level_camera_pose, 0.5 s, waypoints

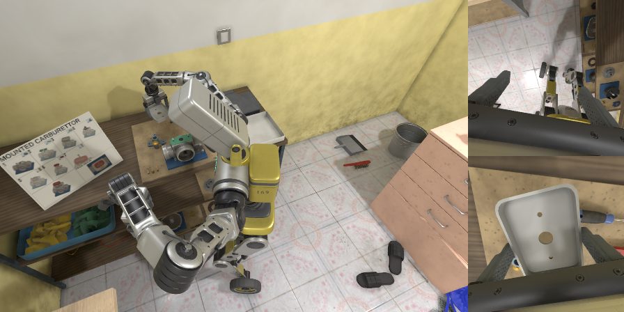R -444 909 1113, 0 100 1, 75 0 66, 104. L -314 780 379, 0 100 0, 5 0 100, 110. Base. Camera 1057, -1 76 65, 100 1 0
R389727528500600501575500566104 L422695345500600500505500600110 B500500500

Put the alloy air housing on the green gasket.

R397699517500600500540500592093
